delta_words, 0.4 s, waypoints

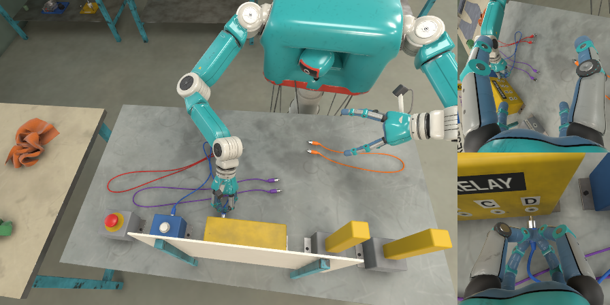R -74 810 234, -12 75 -65, -59 48 65, 6, tips 0 -6 116, 3 0 115, 0 13 120, -16 0 121. L 296 585 375, -73 59 34, 44 3 90, 126, tips 0 73 123, 73 0 123, 0 -73 123, -73 0 123. Base. Camera 860, -6 87 48, 100 7 0

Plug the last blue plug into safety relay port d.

R left 1 near 10 cw 1 close 6t500512491i481500484m500470475r533500473 L right 0 B500500500
